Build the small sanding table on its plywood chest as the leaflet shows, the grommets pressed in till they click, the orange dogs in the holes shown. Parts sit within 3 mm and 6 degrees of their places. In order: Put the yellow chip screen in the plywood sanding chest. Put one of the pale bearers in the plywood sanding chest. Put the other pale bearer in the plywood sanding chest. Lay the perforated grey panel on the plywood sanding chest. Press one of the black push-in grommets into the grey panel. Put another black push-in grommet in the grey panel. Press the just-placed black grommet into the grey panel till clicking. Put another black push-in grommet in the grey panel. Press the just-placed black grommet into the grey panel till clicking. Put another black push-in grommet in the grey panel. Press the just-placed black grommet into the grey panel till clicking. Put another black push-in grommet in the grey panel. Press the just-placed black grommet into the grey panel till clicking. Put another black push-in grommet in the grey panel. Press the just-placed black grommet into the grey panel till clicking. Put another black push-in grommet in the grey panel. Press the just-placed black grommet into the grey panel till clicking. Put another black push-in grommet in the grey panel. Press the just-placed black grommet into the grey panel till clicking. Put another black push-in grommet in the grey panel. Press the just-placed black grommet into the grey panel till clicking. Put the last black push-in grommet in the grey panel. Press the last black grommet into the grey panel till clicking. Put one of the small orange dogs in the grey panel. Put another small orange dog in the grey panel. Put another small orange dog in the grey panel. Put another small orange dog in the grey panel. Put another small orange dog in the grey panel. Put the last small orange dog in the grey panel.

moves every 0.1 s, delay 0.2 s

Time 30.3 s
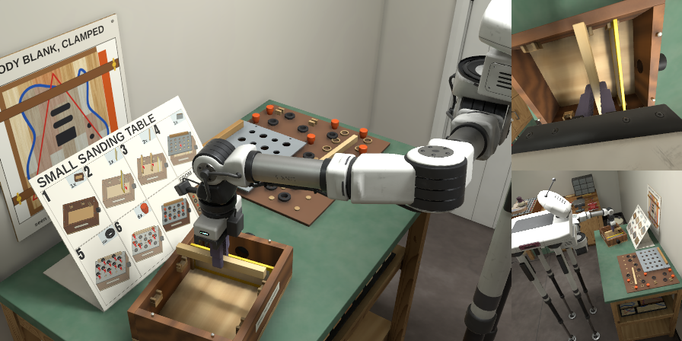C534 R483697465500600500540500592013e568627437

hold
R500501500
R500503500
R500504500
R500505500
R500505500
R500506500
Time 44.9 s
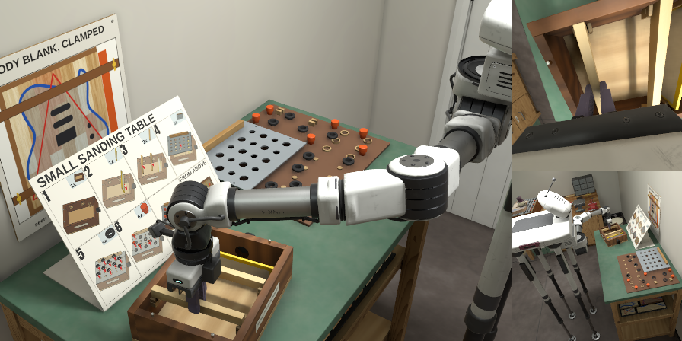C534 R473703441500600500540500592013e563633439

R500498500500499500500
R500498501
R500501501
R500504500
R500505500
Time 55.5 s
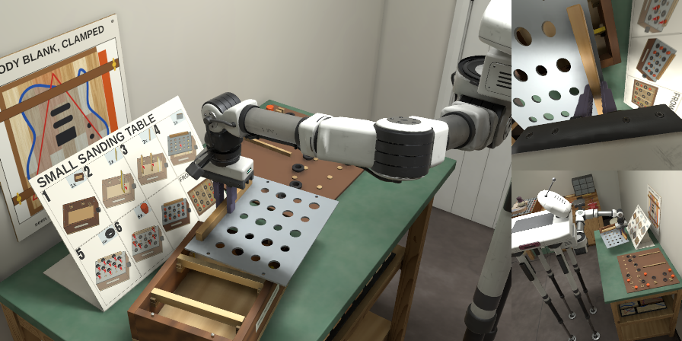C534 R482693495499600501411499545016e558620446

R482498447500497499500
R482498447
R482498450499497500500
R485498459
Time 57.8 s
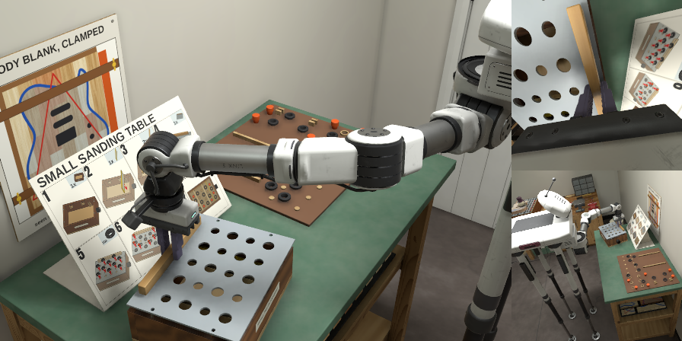C534 R458696467501600499408501540016e547629454

hold
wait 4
R501497499
hold
R501498500
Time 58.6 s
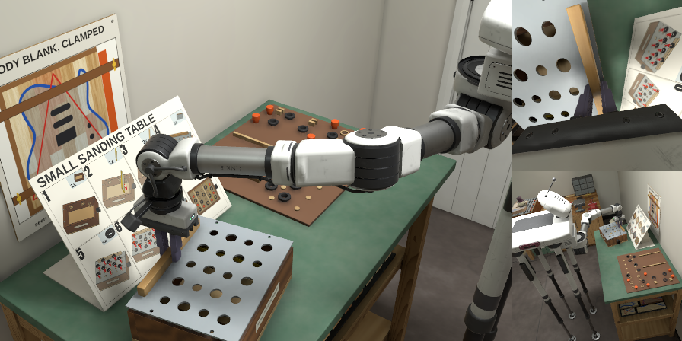C534 R458697468500600500408501540016e547630454

hold
hold
R500500500
R500502500
R501503500
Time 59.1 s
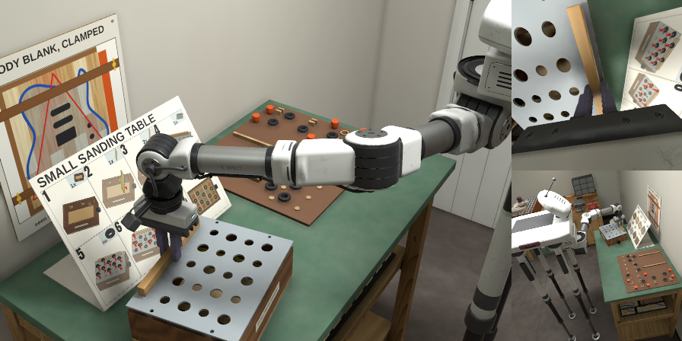C534 R458697468500600500408501540016e547630454

R501503500
R501503500
R501502500
R501502500
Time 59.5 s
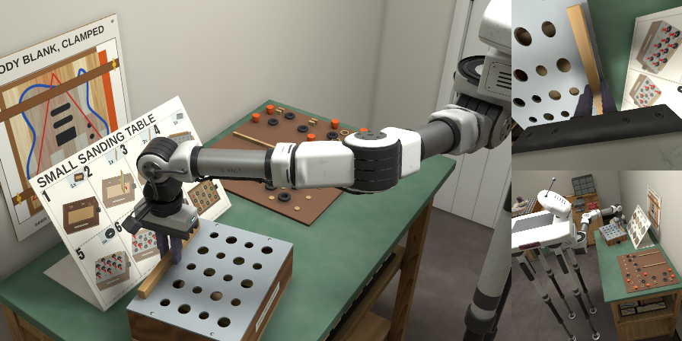C534 R458699468500600500408501540016e547631454

R500502500
R500502500
hold
R500499500
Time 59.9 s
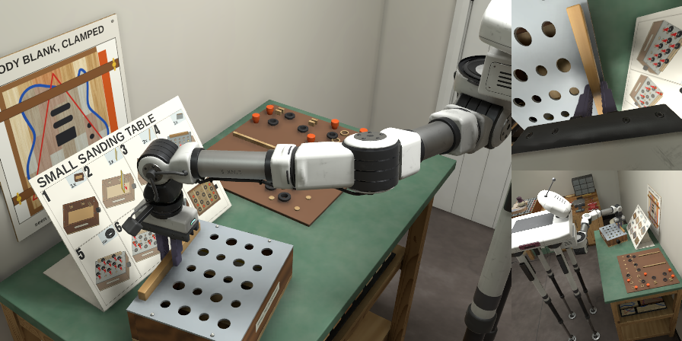C534 R458700468500600499408501540016e547631454

hold
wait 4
R501500500500500500510
R501500500500500500509
hold
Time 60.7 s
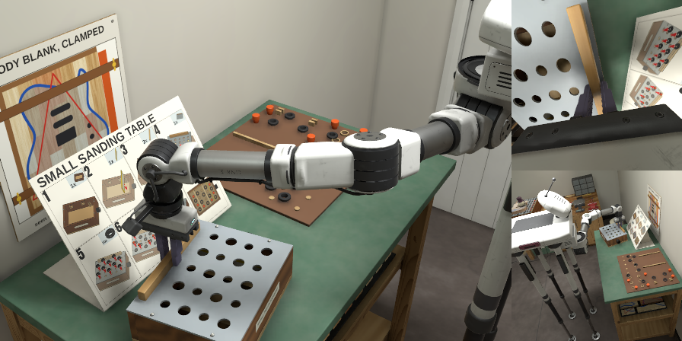C534 R458700468500600499408501540016e547631454

hold
hold
hold
hold
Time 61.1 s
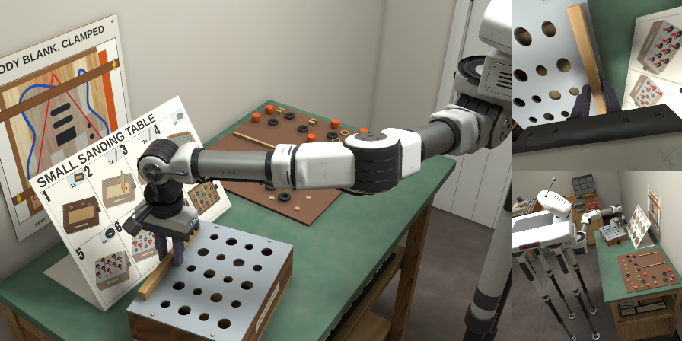C534 R458700468500600499408501540025e547631454

hold
hold
hold
R499501500
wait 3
R500493500
R501486501500500500518
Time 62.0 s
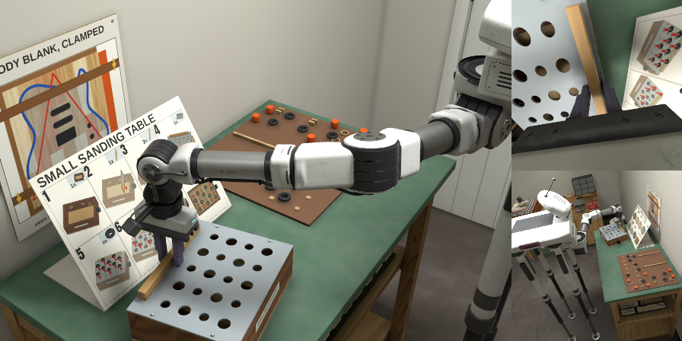C534 R458700468500600499408501540025e547631454

R504482504500502500500
R508482510500505500500
R516488521500509500500
R524495531500513499500
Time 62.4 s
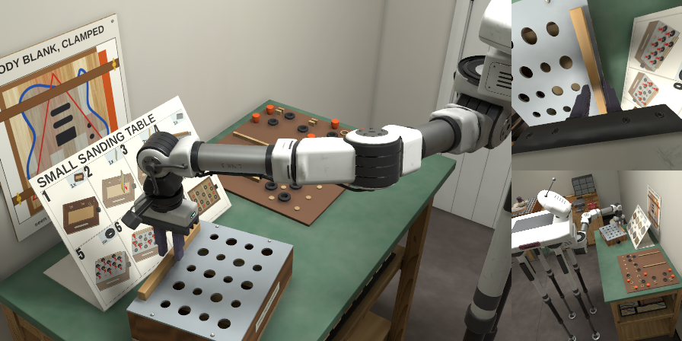C534 R459694469500600499409501542025e548627453

R530499538500517499500
R532501541500519500500
R533503543500519500500
R534506543500519499500
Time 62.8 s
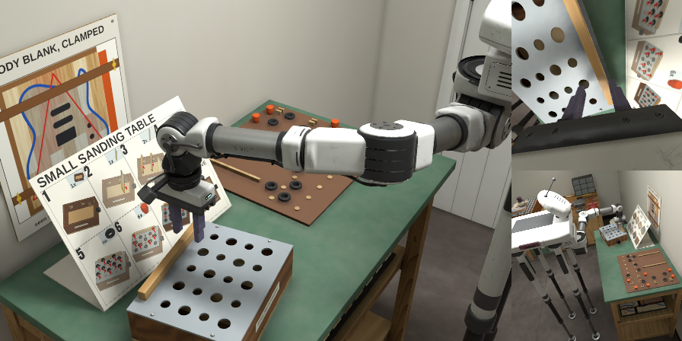C534 R472692485500600499422501562043e554623449

R533509543500519499500
R532511542501519500500
R533512542501518500500
R533513542500518500500
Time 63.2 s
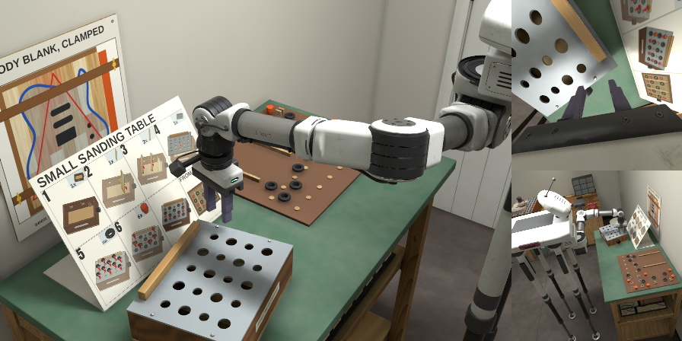C534 R484695501500600498440501580043e555621448

R532514542500519499500
R532515542500519499500e488508509
R532514543501518500500
R532514543501518500500
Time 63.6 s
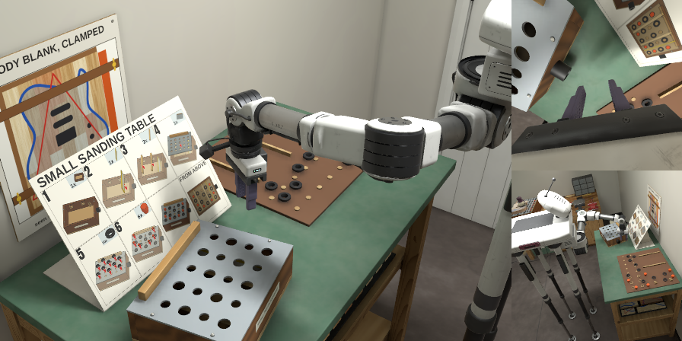C534 R498700519500600499464501593043e552623451

R532514541500518500500
R531513539500517500500
R525512533500514499500
R518510524500511499500
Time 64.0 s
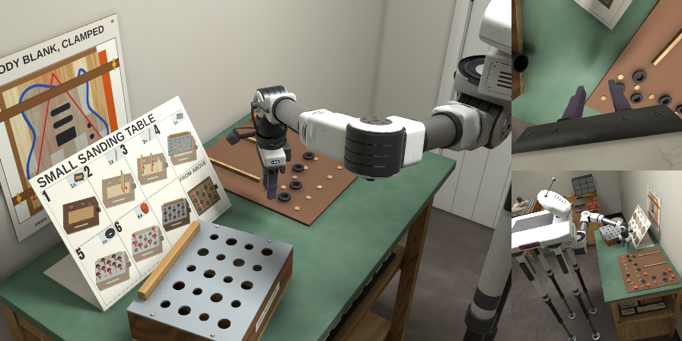C534 R514707539499600499493501600043e545625458

R510508513500506500500
R504505505
R501503501
hold
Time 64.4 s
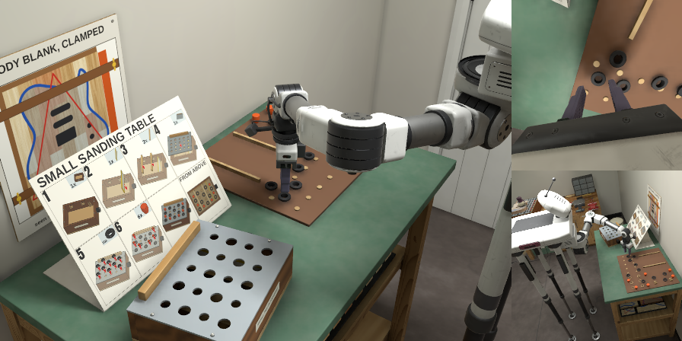C534 R519711546499600499503501600043e541627463

hold
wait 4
R499503500
R499508500501501500500
R499514501
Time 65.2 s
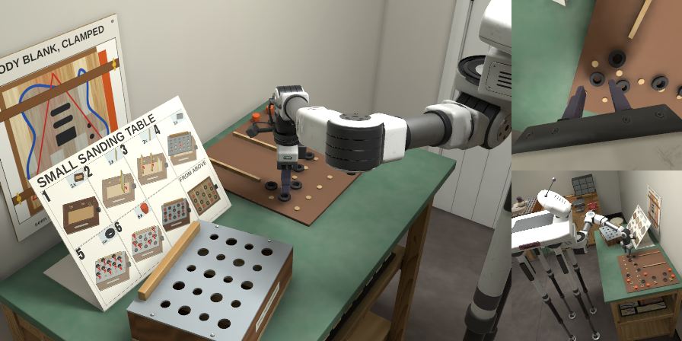C534 R519711546499600499503501600043e541627463

R499517501501500499500
R499515500
R499510500
R500505500
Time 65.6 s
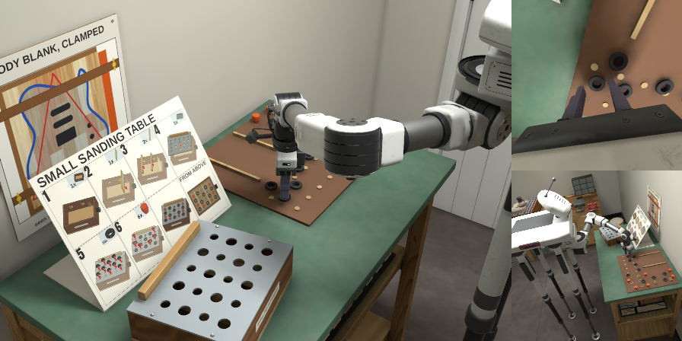C534 R518717546501600500504500600043e540631463

hold
hold
R500500500500500500460
R500500500500500500460
R500500500500500500460
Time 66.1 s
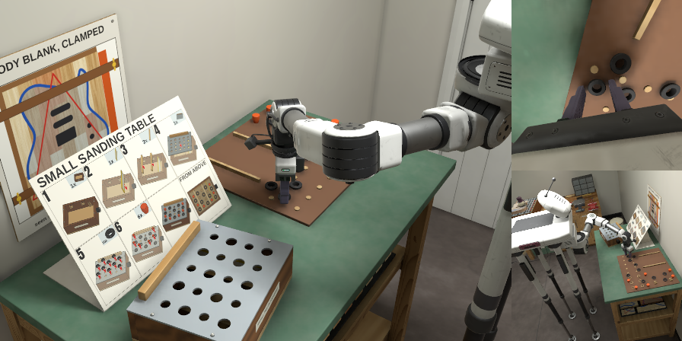C534 R518719546500600500504500600043e540632463

hold
R500500500500500500463
hold
hold
hold
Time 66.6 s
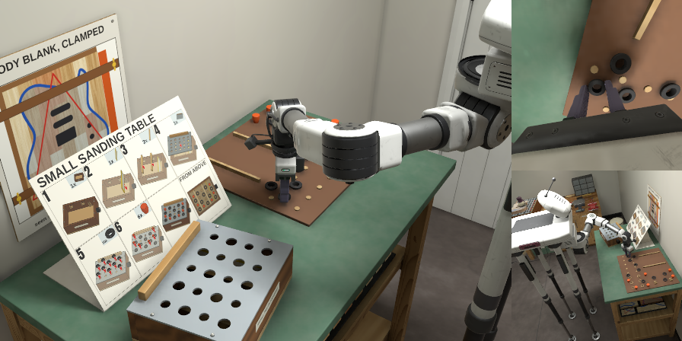C534 R518719546500600500504500600031e540632463

R500494499
R499488497
R497484488
R494483476
R490482463
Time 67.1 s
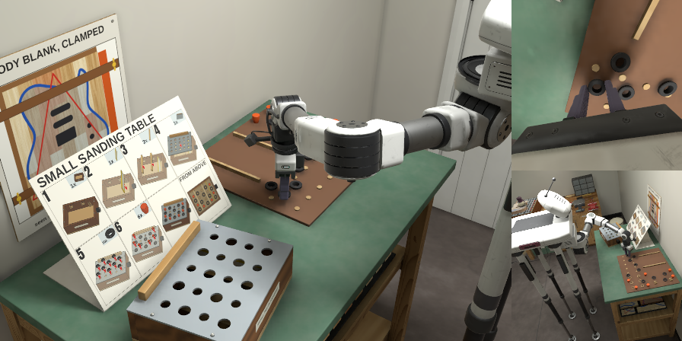C534 R518715544500600500504500600031e542629461

R487483455e528492470
R486482451e531492470
R486482450e531493473
R486482450
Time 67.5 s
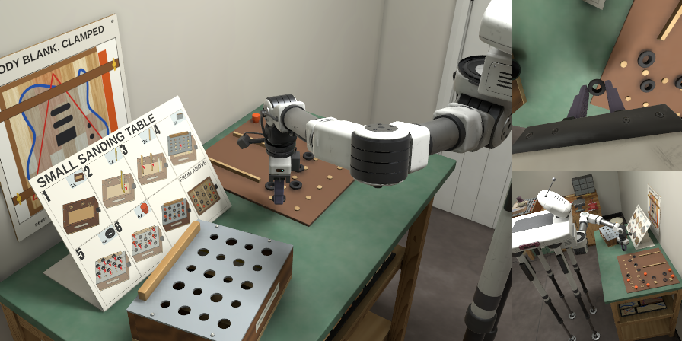C534 R513707526500600501504499600031e553625449

R486482450
R486482451
R487483451
R487485452
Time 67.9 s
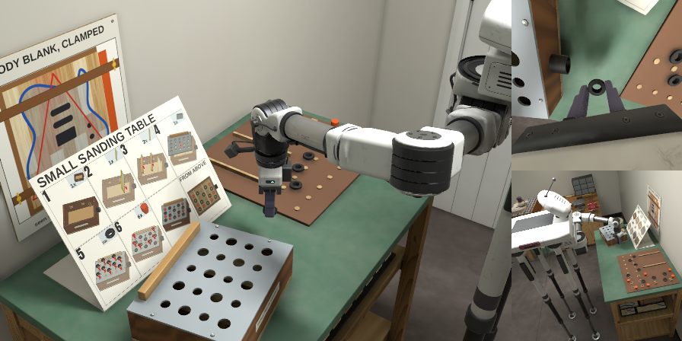C534 R507699505500600501504499600031e566622439

R486488452
R486493451
R485497449
R485499448
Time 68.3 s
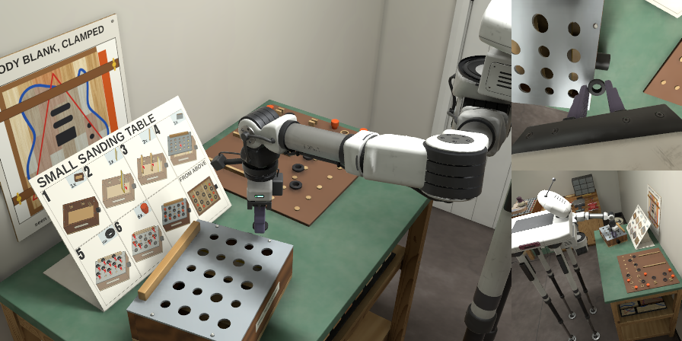C534 R501694484500600501504499600031e575621434

R485500448
R486500448499500500500
R486500448
R485500448
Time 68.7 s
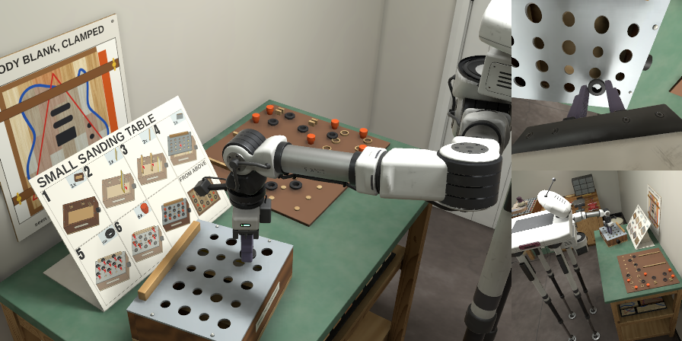C534 R495694462500600501504499600031e579624432

R485500448
R485500450
R487500454
R490503465
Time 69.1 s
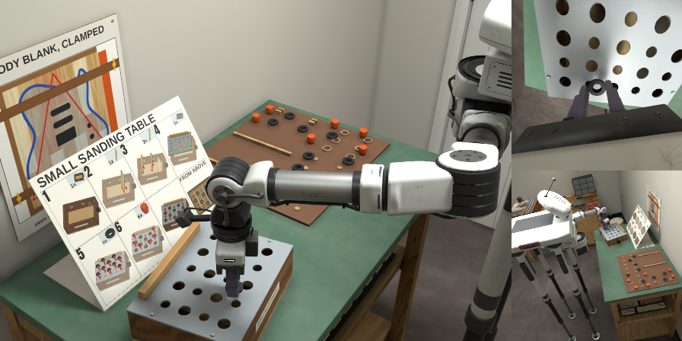C534 R488694437500600500504500600031e578627432

R493506478
R496507490
R499506497
hold
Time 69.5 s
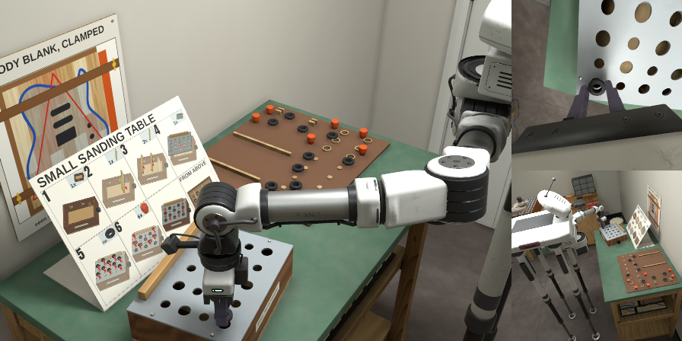C534 R485696428500600500504500600031e575629433

hold
hold
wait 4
R500503501
R501505501
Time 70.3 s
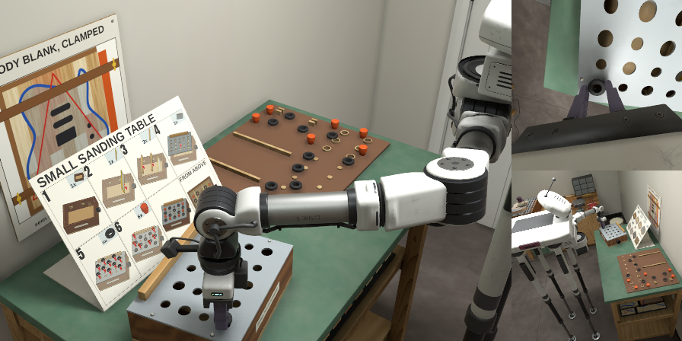C534 R485697429500600500504500600031e575630433

R501506501
R501506500
R500504500
hold
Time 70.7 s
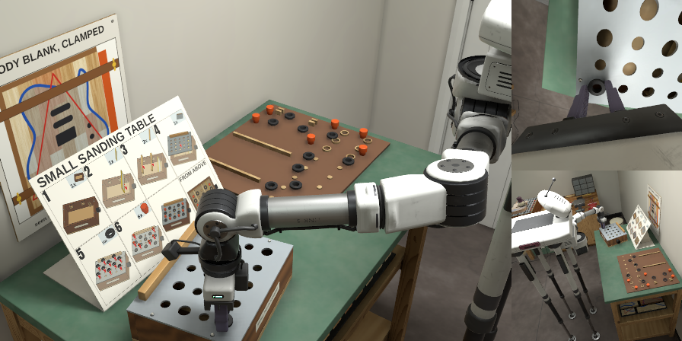C534 R486699429500600500504500600031e576631432

hold
R500501500500500500510
R500501500500500500506
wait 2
R500499500
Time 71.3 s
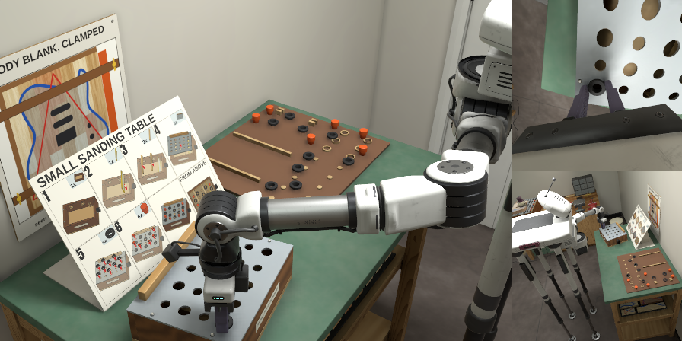C534 R486699429500600500504500600041e576631432

R500497500
R500495500500500500482
R500496500
hold
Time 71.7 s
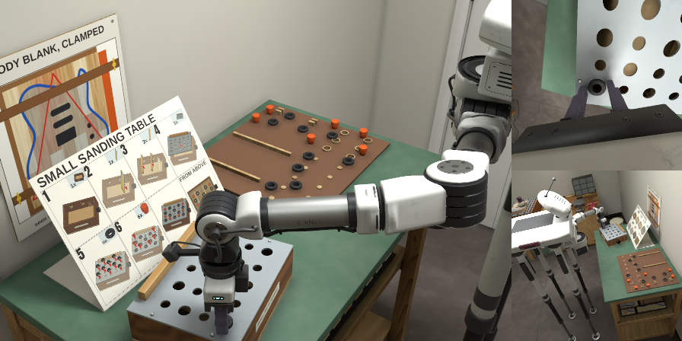C534 R486699429500600500504500600031e576630432

hold
hold
R500504500
R500508500
R500510500
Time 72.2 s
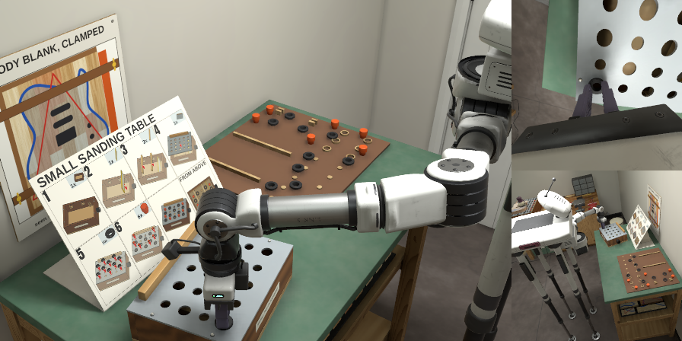C534 R486698429500600500504500600019e576630432

R500513500
R500514500
R500512500
R500505500
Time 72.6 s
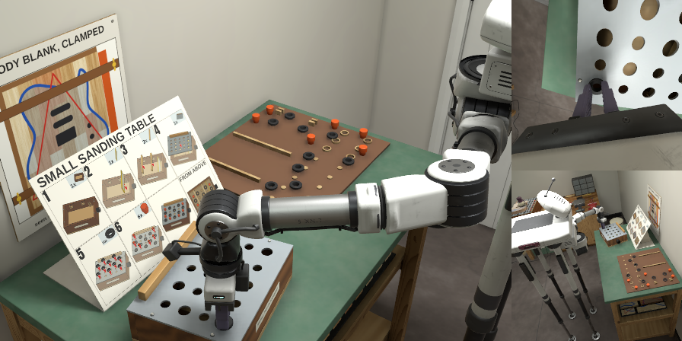C534 R486699429499600500504500600019e576631432

R500498500
R500496500
hold
hold
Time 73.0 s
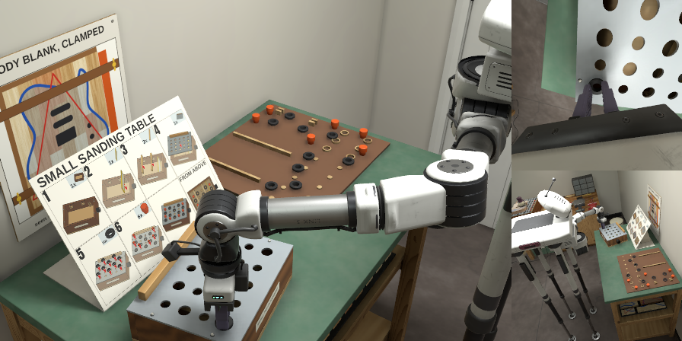C534 R486698429500600500504500600019e576630432

hold
R500495501
R501490504500500500524
R503491515500501500500
R505496528500502500500
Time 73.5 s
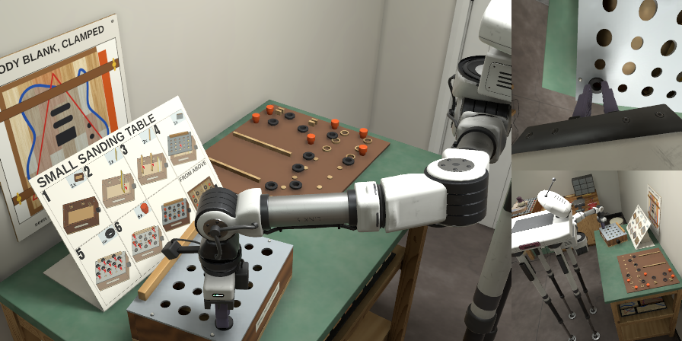C534 R486696429500600500504500600019e576629432

R507499541500503500500
R510501549500503499500
R511502553500503499500e501499500
R511502554501504500500e498499501
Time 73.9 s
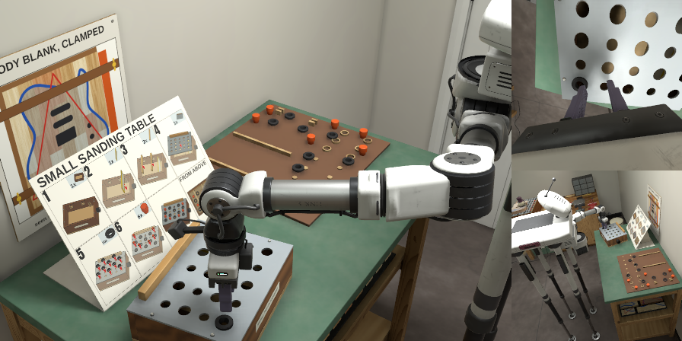C534 R489695446500600499508501600043e578626432

R510502554501504500500
R510502554500503500500
R511503555500503500500
R511502554501504500500
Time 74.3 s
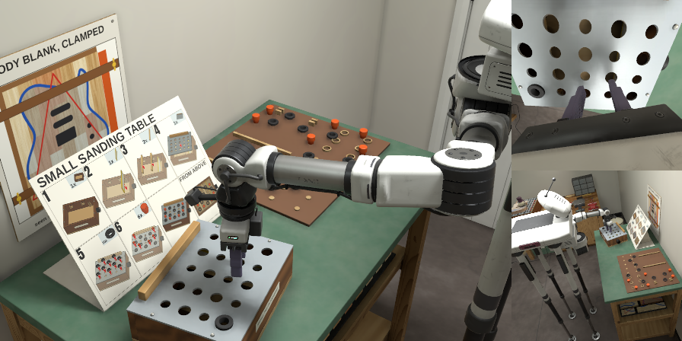C534 R493696469500600499513500599043e575624434

R510502554501504500500
R510503554500504500500
R510504554500504500500
R511506554501504500500
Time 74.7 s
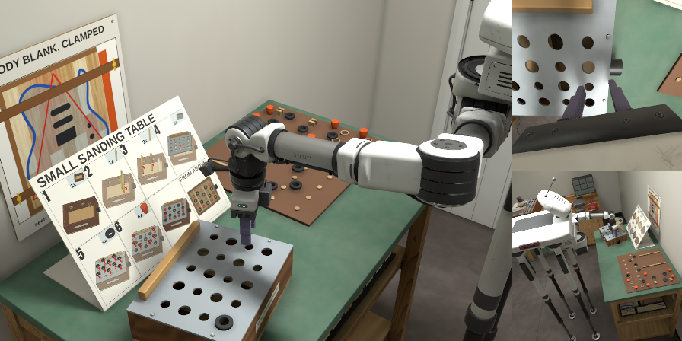C534 R498697492500600500518500598043e568623438

R511508554501503500500
R511510554500503500500
R510511553500504500500
R510511553501504500500e470509527
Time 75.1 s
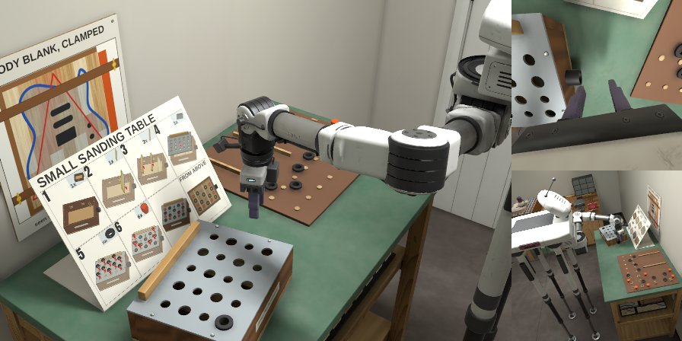C534 R502699513500600500523500597043e557623446

R510512553501503500500e471510528
R511512553501503500500e471509532
R511512553500504500500e472507534
R510511551500504500500e474508535
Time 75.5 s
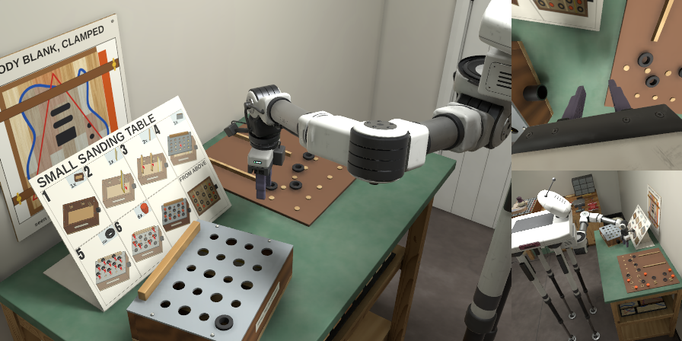C534 R507705538500600500528500596043e544626458

R508510542
R506508530501502500500
R503506517
R501505507
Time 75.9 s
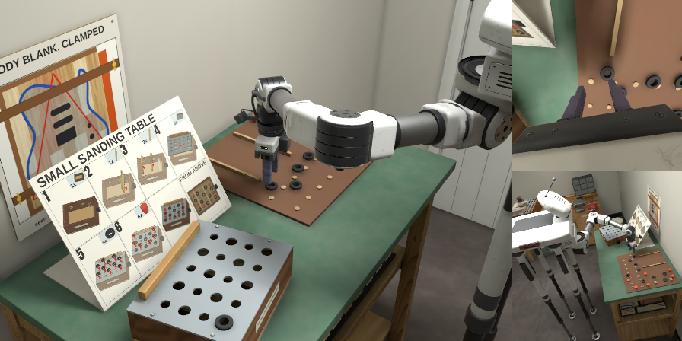C534 R510709555500600500532500595043e535629472

hold
R500501500500500500500
hold
hold
